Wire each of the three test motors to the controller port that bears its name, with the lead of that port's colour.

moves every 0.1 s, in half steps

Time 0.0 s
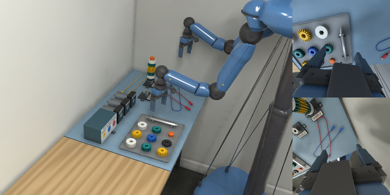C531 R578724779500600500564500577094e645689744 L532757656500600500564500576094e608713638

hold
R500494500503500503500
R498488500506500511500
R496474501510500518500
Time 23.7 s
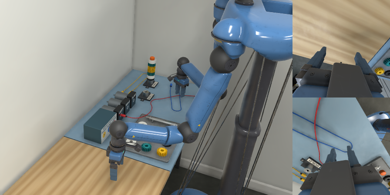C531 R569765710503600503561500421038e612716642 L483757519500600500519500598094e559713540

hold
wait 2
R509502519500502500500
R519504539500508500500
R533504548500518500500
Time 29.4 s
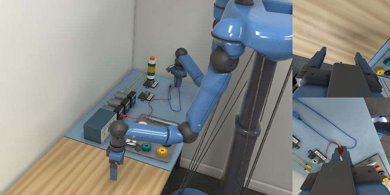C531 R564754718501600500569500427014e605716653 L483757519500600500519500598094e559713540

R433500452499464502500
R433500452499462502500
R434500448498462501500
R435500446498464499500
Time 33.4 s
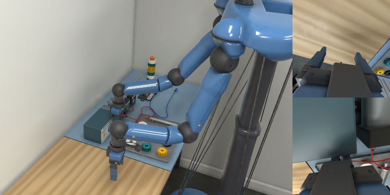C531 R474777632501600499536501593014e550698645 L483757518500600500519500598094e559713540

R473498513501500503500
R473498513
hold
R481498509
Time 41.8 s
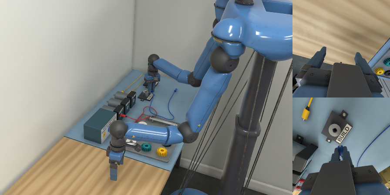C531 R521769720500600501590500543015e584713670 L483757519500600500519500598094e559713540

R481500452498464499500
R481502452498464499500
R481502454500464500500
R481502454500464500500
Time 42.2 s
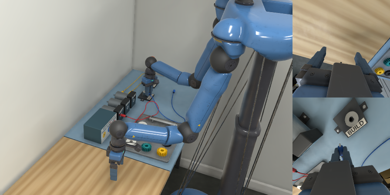C531 R517769710500600501575499566015e584713666 L483757519500600500519500598094e559713540

R481504452500464500500
R481508452500464500500
R482514457498464499500
R481520461498464501500
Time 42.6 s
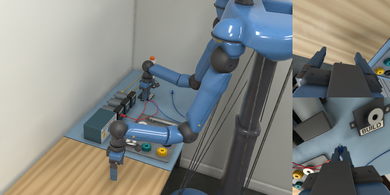C531 R513772700500600500554500584015e584714663 L483757519500600500519500598094e559713540

R473524473499466502500
R467524486500470500500
R463520499500480500500
R467514506500490500500
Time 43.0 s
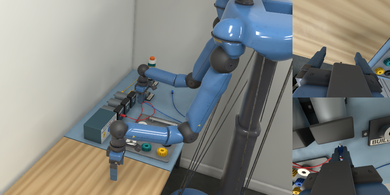C531 R506777697500600500537500593015e580712664 L483757519500600500519500598094e559713540

R482506505500496500500
R493500502
hold
hold
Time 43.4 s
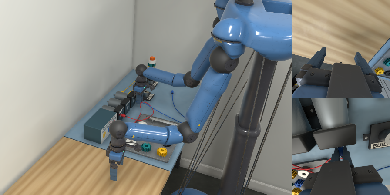C531 R504777698500600500536500593015e577711665 L483757519500600500519500598094e559713540

hold
hold
R490500505
R481498509
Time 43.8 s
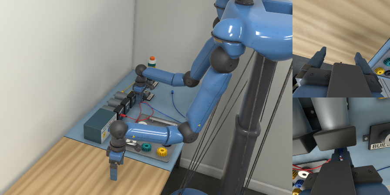C531 R502777698500600500536500593015e576711666 L483757519500600500519500598094e559713540

R476498509
R479500508
R476498509499500502500
R471498512
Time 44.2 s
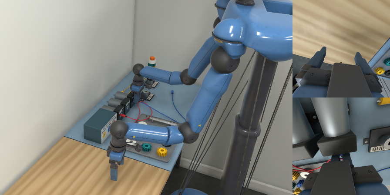C531 R500777699501600499536500593015e571709668 L484757518500600500519500598094e559713540

R473498513
hold
hold
hold
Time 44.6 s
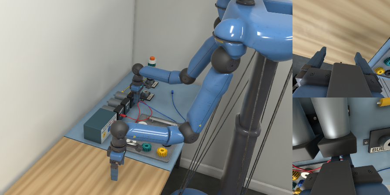C531 R499777699502600499536500593015e570708668 L484757518500600500519500598094e559713540

hold
R476498511
R471498514
hold
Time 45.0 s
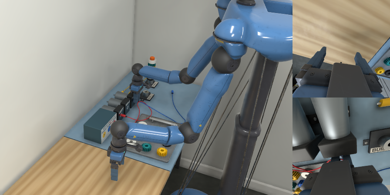C531 R499777699502600499536500593015e569708669 L484757518500600500519500598094e559713540

hold
hold
R488498507
R501498502
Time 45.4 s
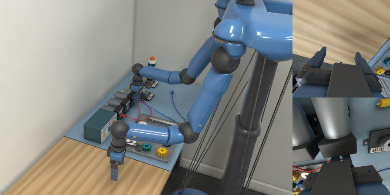C531 R499777699501600499536500593015e570708668 L484757518500600500519500598094e559713540

R504498501
hold
R502498501
hold
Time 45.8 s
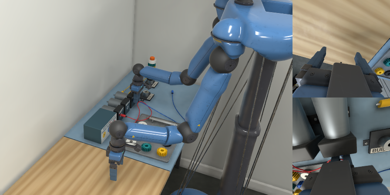C531 R499777699499600500536500593015e572709667 L483757519500600500519500598094e559713540

R502498501500500500523
R502498501
R500498500
hold
hold
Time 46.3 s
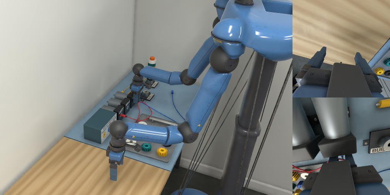C531 R499777700499600500536500593032e572709668 L483757519500600500519500598094e559713540

hold
hold
hold
hold
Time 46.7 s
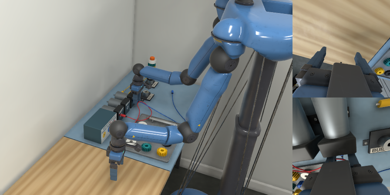C531 R499777700500600500536500593038e572709668 L483757519500600500519500598094e559713540

R507478498 L498476499498500508500
R514452496501500502500 L496448499495500515500
R523430494503502509500 L496424499493500523500
R530418492506504514500 L494412498491500529500
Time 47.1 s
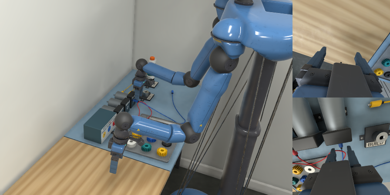C531 R502766699495600502537500593038e577711665 L482745518487599496518507598094e562713541

R534410492509504519500 L497422497494500525500
R536410490510506522500 L497442497497500518500
R538412491510506522500 L498470499497500510500
R540414491510506522500 L498492499
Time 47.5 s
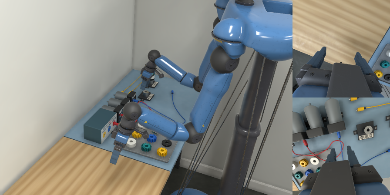C531 R509748697480598509540500592038e590715660 L482734518475597493517512598094e564714542

R540414491510506522500
R540416491509504519500
R533432494508504515500
R525452495505504512500
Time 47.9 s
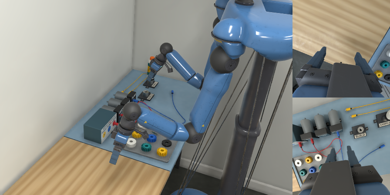C531 R518730695466592517543500590038e599716656 L482734518475597493517512598094e564714542

R511476497
R503492499
hold
hold
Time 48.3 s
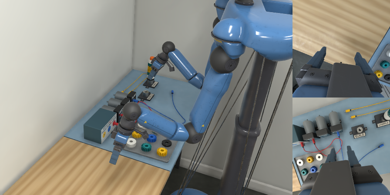C531 R519728695465592517544500590038e601716655 L481734518475597493517512598094e564714542

R500502500
R502508501e500508500 L502506501e500508500
R502522501e500522500 L502522501e500522500
R500536500e500536500 L500536500e500536500
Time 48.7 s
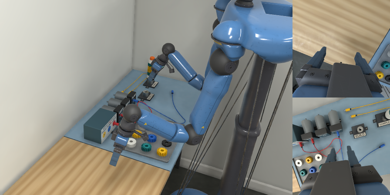C531 R519731695465592517544500590038e601719655 L482738518475597493517512598094e565716542

R498548499e504542499 L498548499e502542501
R498550499e505542497 L498550499e504542501
R500544500e502540499 L500544500e502540501
R502540501e502540499 L500540500e502540501
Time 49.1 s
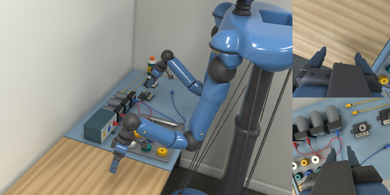C531 R519742695465592517544500590038e601728655 L481748518475597493517512598094e565725542

R502538501e500540500 L502538501e500540500
R500538500e500540500 L502536501e500540500
R500538500e500540500 L500538500e500540500
R500538500e500540500 L498538499e498540499
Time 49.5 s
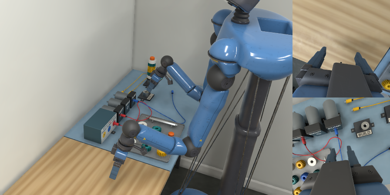C531 R519751695465592517544500590038e602736654 L481757518475597493517512598094e565734542

R500532500e496540501 L500532500e496540499
R500520500e493534504 L500520500e494532498
hold
hold
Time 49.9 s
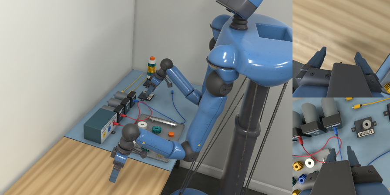C531 R519754695465592517544500590038e601743655 L481761518475597493517512598094e564741542

hold
hold
hold
R513504519501508498500
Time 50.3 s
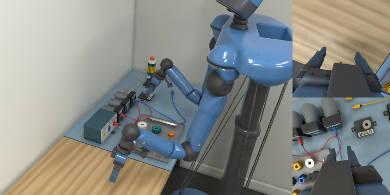C531 R519754695465592517544500590038e601743655 L481761518475597493517512598094e564741542

R527510540499518498500
R540514554497528495500
R546516562495534494500
R548516567495536494500
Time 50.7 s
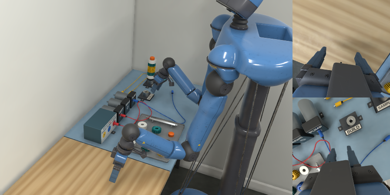C531 R527757705471593521560500580038e601743655 L481761518475597493517512598094e564741542

R548516567495538494500
R546516567495538494500
R546516567495536494500
R549516565495536494500
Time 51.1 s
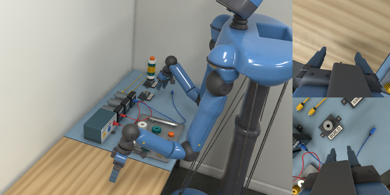C531 R537761720481595524580501560038e599743658 L481761518475597493517512598094e564741542

R549516565495538494500
R547516565493538496500
R547518565493536496500
R547518565495536496500
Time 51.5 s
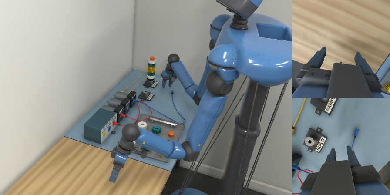C531 R549765737493597522595500532038e596742664 L481761518475597493517512598094e564741542

R546518562494538498500
R546518562494538498500
R544520560494534498500
R537524549494528498500
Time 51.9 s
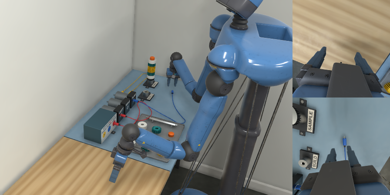C531 R559770750499598518600500505038e594740672 L481761518475597493517512598094e564741542

R527524535496520499500
R515514519
hold
R500498500
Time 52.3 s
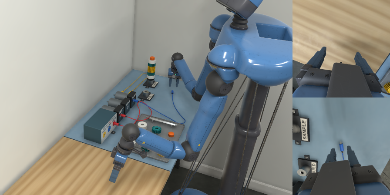C531 R562772754501598517600500499038e594740675 L481761518475597493517512598094e564741542

hold
R498502499500502500500
R499522496
R499540489500504500500
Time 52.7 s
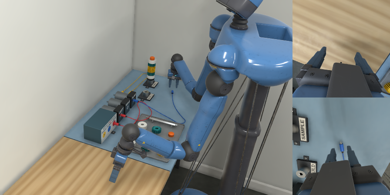C531 R562776753501599517600500497038e594740674 L481761518475597493517512598094e564741542

R500548487500504500500
R500546492499504502500
R499538496
R501528498
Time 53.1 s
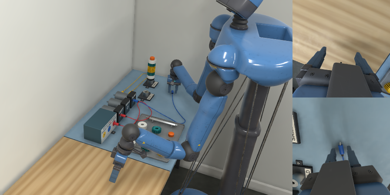C531 R561785751501599517600500495038e596741671 L481761518475597493517512598094e564741542

R500514500
hold
hold
R500498500502500501462
hold
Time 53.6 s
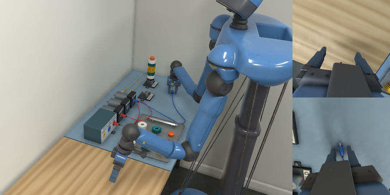C531 R561786751500598517600501495038e596741670 L481761518475597493517512598094e564741542

hold
hold
hold
hold
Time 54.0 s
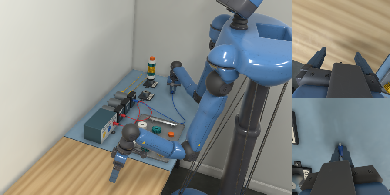C531 R561786751500598518600501495015e596741670 L481761518475597493517512598094e564741542

hold
hold
R499476496502500501500
R495448490504498501500
R482428476510490503500
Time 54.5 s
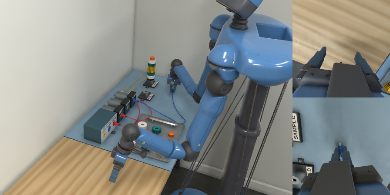C531 R561780750500598519600501496014e596741670 L481761518475597493517512598094e564741542

R470418461513484506500
R461418448514480509500
R454426440514478509500
R448442430509478505500
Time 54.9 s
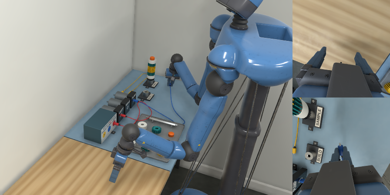C531 R553763740491595529599506510014e598742663 L481761518475597493517512598094e564741542

R444456422505478504500
R439468419501478504500
R439478414499478504500
R437486412498478501500
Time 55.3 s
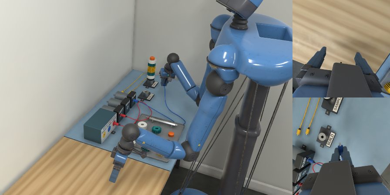C531 R540755722484594530596508526014e599743658 L481761518475597493517512598094e564741542

R437492412498478501500
R438496410498478501500
R438498410498478501500
R436500409498478501500
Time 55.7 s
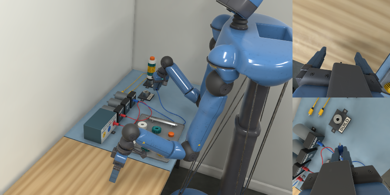C531 R527754702479594526591509542014e598743656 L481761518475597493517512598094e564741542

R435502411495476503500
R436502409496476501500
R438502410498478501500
R438500410498478501500
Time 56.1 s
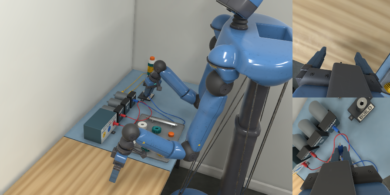C531 R513754683474594521582510556014e593742656 L481761518475597493517512598094e564741542

R438500410497478501500
R436500409498478501500
R436502409498478501500
R438500410498478499500
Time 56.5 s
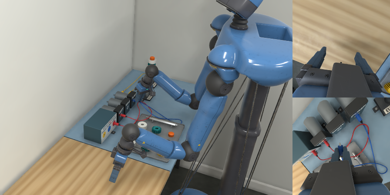C531 R499754663471594515572511569014e584741653 L481761518475597493517512598094e564741542

R438500410498478499500
R438500410498478499500
R440500410499478498500
R442500411499478496500
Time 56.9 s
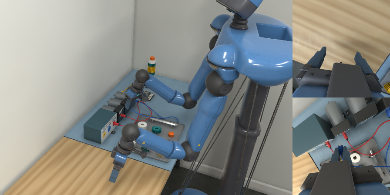C531 R486754643470595510560510580014e572737648 L481761518475597493517512598094e564741542

R444500410500478494500
R449500407502478492500
R457508409504478489500
R476538430502478486500
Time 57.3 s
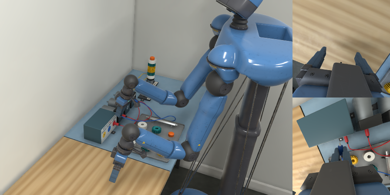C531 R475755623476597507546505589014e559730640 L481761518475597493517512598094e564741542

R493570456502480488500
R500580481502486492500
R499572496502492494500
R499556502
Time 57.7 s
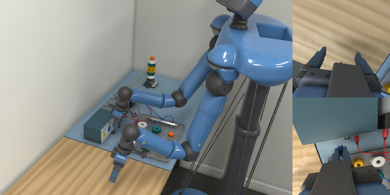C531 R473771617483598507536500593014e558729638 L481761518475597493517512598094e564741542

R499542502
R499522502
hold
R500498500
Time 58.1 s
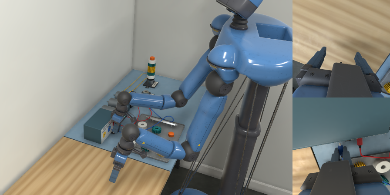C531 R473776617483598507536500593014e559729638 L481761518475597493517512598094e564741542

hold
R498500499
R491500503499500497500
R484498505
R479498506
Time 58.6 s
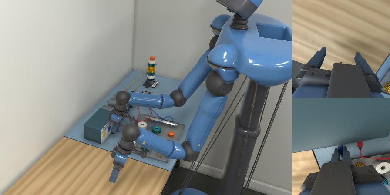C531 R472776618484598506536500593014e556728638 L481761518475597493517512598094e564741542

R479498508
R481498509
R476498509
R471498512
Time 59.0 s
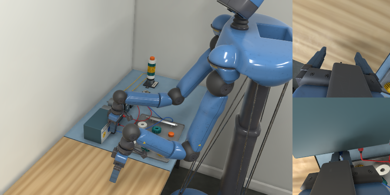C531 R469776619486599506536500593014e553725638 L482761518475597493517512598094e564741542

R466498515
R469498513
hold
hold
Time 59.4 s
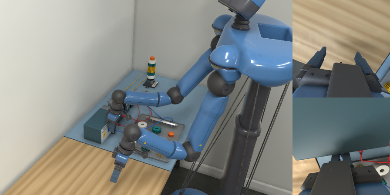C531 R468776619486599506535499593014e551724638 L483760518475597493517512598094e565741542

R488498505
R500498500
R503498499
hold
